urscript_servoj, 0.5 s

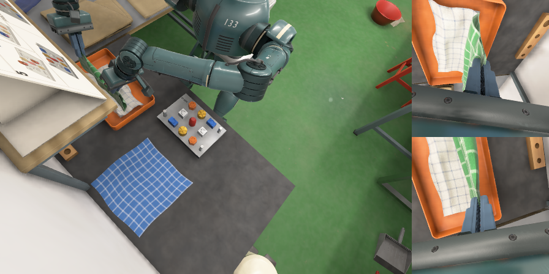R joints 100 68 -85 104 -80 77 -48, 492 -282 161, 32 30 -90, 95 -11 30, 3. L joints 115 8 -106 81 -69 57 -29, 513 -96 163, 25 -37 -89, 95 -10 31, 3. Torso joints 254. Base. Camera 695 311 800, -37 -11 -92, -62 77 16
servoj([1.7521, 1.1808, -1.4801, 1.8209, -1.3897, 1.3502, -0.8456]) # right
rq_move(248) # right
servoj([2.0122, 0.1369, -1.8465, 1.4135, -1.2124, 0.9952, -0.5066]) # left
rq_move(248) # left
set_torso([0.254])
set_base([0.000, 0.000, 0.0000])

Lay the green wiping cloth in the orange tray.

servoj([1.7221, 1.2033, -1.4818, 1.7904, -1.4182, 1.2991, -0.9161]) # right
rq_move(245) # right
servoj([1.9868, 0.0828, -1.8626, 1.3507, -1.2572, 0.9572, -0.5124]) # left
rq_move(246) # left
set_base([0.000, 0.000, 0.0001])
